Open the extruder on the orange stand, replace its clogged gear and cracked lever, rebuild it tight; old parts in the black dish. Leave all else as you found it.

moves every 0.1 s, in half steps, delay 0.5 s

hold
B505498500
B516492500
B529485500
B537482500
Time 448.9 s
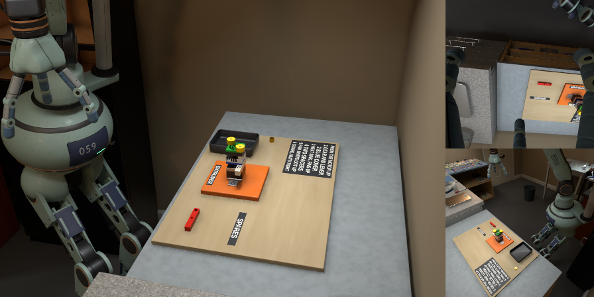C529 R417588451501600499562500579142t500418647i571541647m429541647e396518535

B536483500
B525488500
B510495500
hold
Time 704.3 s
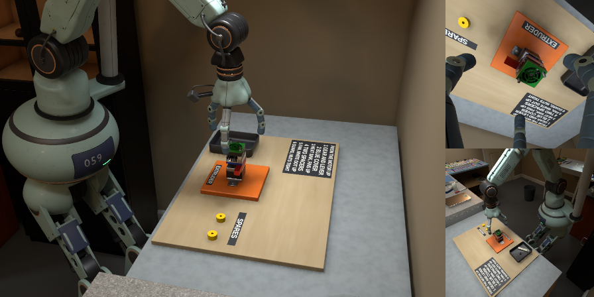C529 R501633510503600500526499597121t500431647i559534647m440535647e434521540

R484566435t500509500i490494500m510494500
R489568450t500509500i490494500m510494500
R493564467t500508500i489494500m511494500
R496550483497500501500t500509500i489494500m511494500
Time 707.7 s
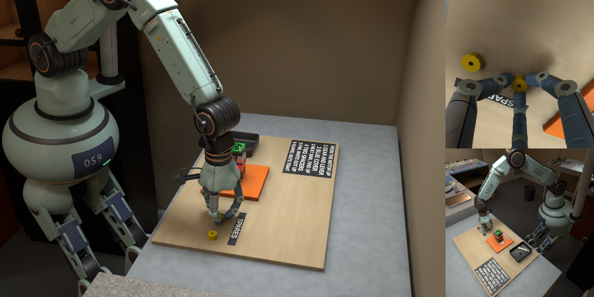C529 R493668477501600500528500596018t500482647i515508647m486508647e445544516

R500476500
R500474500
R500482500
hold
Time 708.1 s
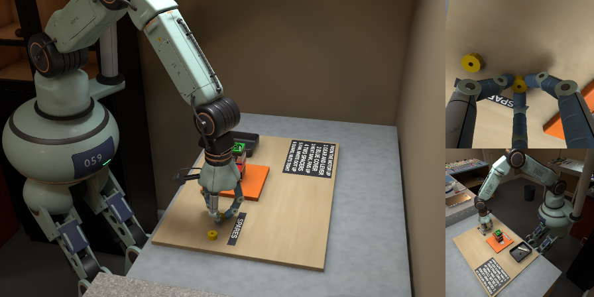C529 R493668477500600500528500596016t500483646i514508646m487508646e445544516

hold
hold
R501484503500494500500
R501466506500486500500
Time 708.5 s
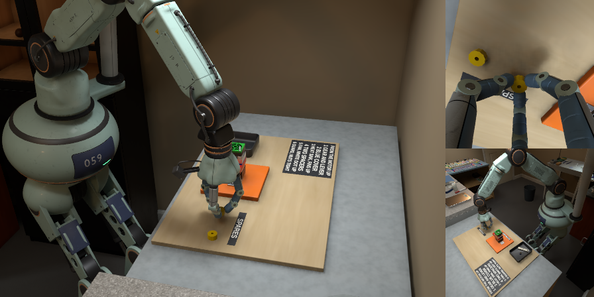C529 R493663477500600500528500596016t500483646i513508646m486508646e444541518

R503448518500476500500
R505436534500464500500
R508428555500450500500
R512426571500440500500
R511436583500434500500i488492493
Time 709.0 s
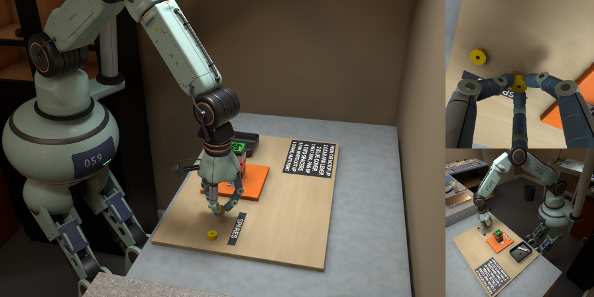C529 R493661477500600500526500596016t500483646i513508646m486508646e443540518

R513444591500428500500
R515456597502428501500
R515466600502430501500
R514484587500440500500
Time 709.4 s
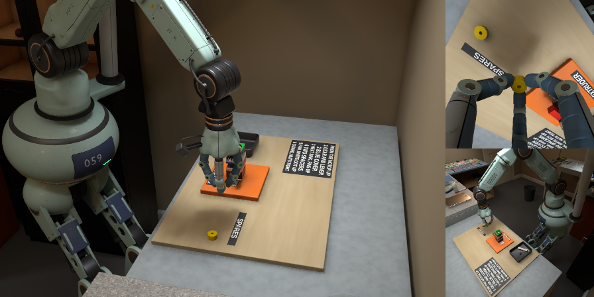C529 R494650483501600499505500600016t500483646i513508646m486508646e439531525

R511500573500450500500
R507514549502462501500
R506522525502476501500
R502518511
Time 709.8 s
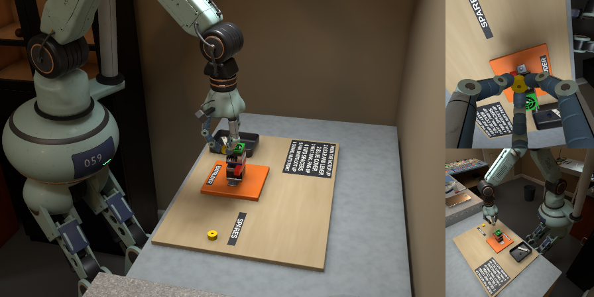C529 R497635505501600499448501586016t500483646i514508646m487508646e434521537

R499506502501498498500
R498500499
hold
hold
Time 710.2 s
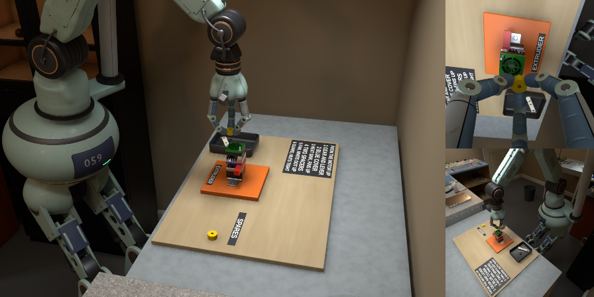C529 R500634521501600499419501559016t500483646i514508646m487508646e433519543

R501504498
R501508498499502502500
R500510500
R500508500
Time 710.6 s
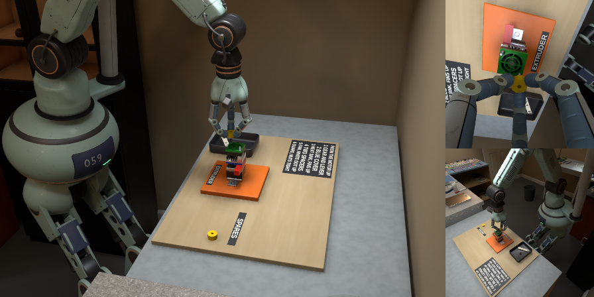C529 R500636522502600500416502555016t500483646i514508646m487508646e434520543

R500504500
R500504500
R500504500
R500504500
